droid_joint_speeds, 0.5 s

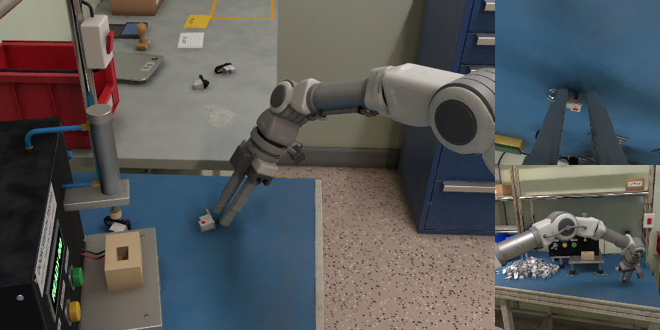R joints -6 65 -1 51 36 56 -95, 715 184 26, 15 49 -86, -98 16 -8, 24. Torso joints 218. Camera -7 590 681, 70 -45 -55, -54 -84 0

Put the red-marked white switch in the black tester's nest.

[-0.01, 0.04, 0.00, -0.03, 0.00, -0.02, 0.01, 0.70, 0.000]
